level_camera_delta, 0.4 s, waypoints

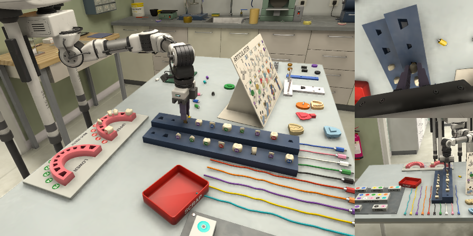R 7 448 763, 0 100 1, 39 -1 92, 18. Base. Camera 531, -3 52 86, 100 5 0

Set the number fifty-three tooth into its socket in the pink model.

R445455502500513500482
